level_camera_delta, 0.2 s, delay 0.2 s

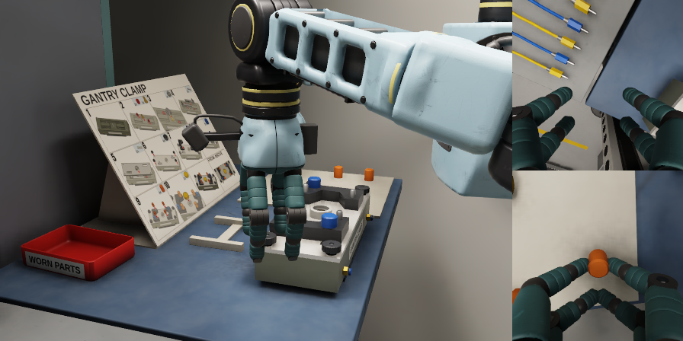R 84 336 1302, 3 100 6, -88 0 48, 15, tips 19 -15 130, 19 17 131, -19 5 126, -19 -5 126. L 15 222 541, 0 100 0, -12 0 99, 52, tips 18 34 131, 19 -34 131, -19 -34 131, -19 34 131. Base. Camera 370, 0 26 96, 100 0 0

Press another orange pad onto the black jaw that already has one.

R506448439500500500485t500530483i500455467m500470477r500529477 L500500500500500500501t500500500i500500500r500501500 B500500500
